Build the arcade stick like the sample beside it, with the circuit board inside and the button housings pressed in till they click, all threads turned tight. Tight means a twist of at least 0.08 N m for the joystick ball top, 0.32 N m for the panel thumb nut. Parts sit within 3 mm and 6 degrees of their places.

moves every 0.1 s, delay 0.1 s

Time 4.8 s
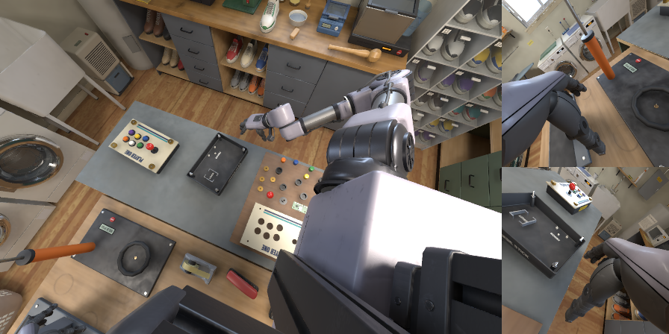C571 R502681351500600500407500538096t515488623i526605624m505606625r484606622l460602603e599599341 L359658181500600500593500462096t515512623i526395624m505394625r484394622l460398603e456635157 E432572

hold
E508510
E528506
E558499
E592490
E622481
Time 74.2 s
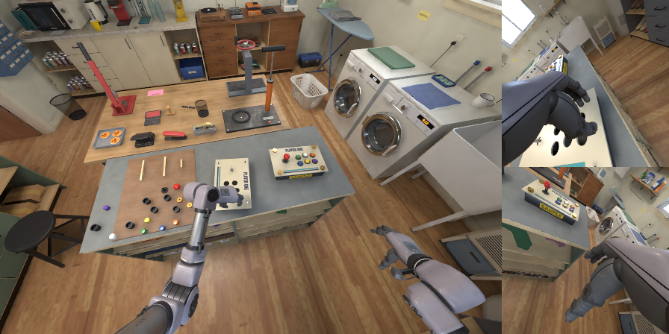C557 R610661267500600500521500598096t515488623i526605624m505606625r484606622l460602603e617600162 L474683317504600504403504474041t515481624i523425626m505425625r489460566l473463560e443649233 E511557

L468502496499482499500
L454503493499476499500
L451502494499473499500
L447503493499471499500
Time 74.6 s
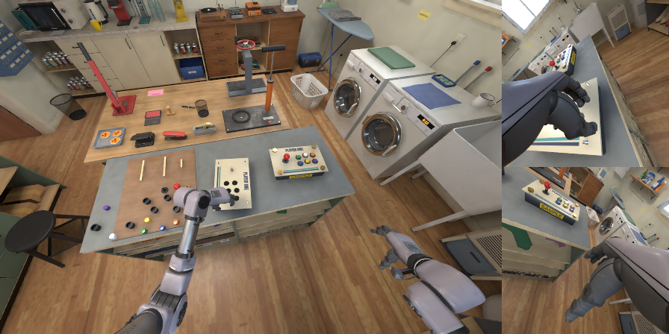C557 R610661267500600500521500598096t515488623i526605624m505606625r484606622l460602603e617600162 L463684315503600504411505454041t515481624i523425626m505425625r489460566l473463560e433650226 E511557

L446503493499470500500
L445503493499470500500
L445503493499469499500
L445504493499470499500
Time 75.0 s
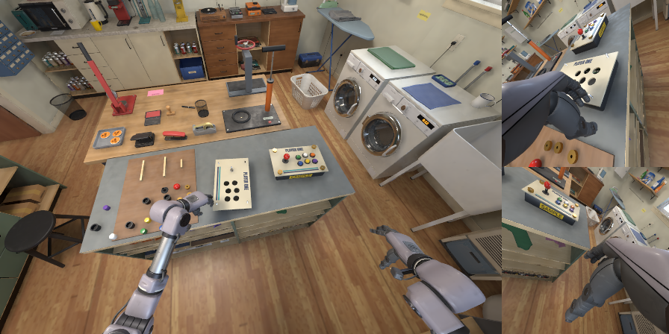C557 R610661267500600500521500598096t515488623i526605624m505606625r484606622l460602603e617600162 L440685313503600503439504421041t515481624i523425626m505425626r489460566l473463560e412648214 E511557

L444504493499469500500
L445503493499469500500
L445503493499469500500
L443504493499469500500
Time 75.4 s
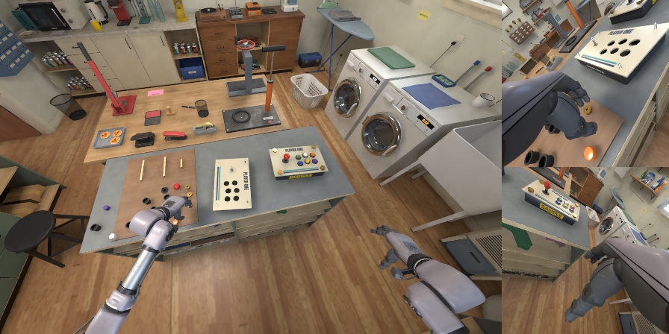C557 R610661267500600500521500598096t515488623i526605624m505606625r484606622l460602603e617600162 L417686310503600503479503402041t515481624i523425626m505425625r489460566l473463560e393641206 E511557

L444504493499469500500
L444504493499468500500
L444504493499468500500
L445504493499469500500
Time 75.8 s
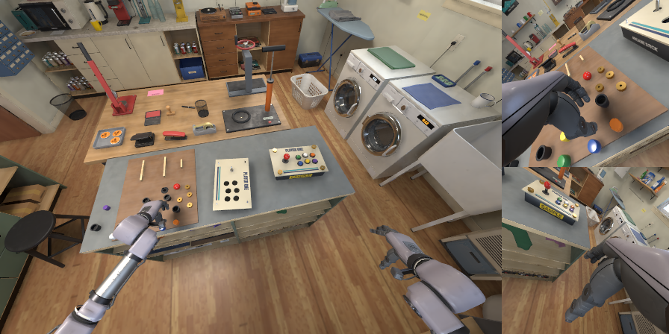C557 R610661267500600500521500598096t515488623i526605624m505606625r484606622l460602603e617600162 L393688307503600502524502403041t515481624i523425626m505425626r489460566l473463560e379631203 E511557

L443504493499469501500
L443504493499469501500
L444504493499468500500
L445503493499469500500
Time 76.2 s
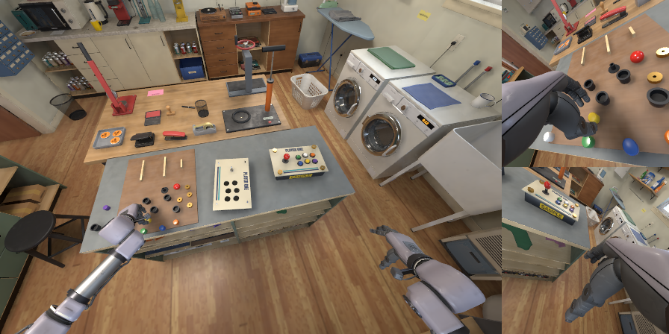C557 R610661267500600500521500598096t515488623i526605624m505606625r484606622l460602603e617600162 L370689305502600502563500423041t515481624i523425626m505425625r489460566l473463560e369622205 E511557

L444503493499469501500
L443503493499468501500
L445504493499469500500
L445504493499469500500
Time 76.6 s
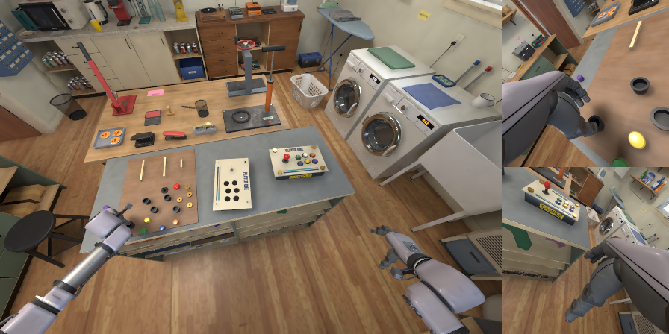C557 R610661267500600500521500598096t515488623i526605624m505606625r484606622l460602603e617600162 L346690302501600502591500458041t515481624i523425626m505425626r489460566l473463560e365617212 E511557

L445503493499469501500
L447503493499470501500
L450503493499472501500
L456503494499475500500
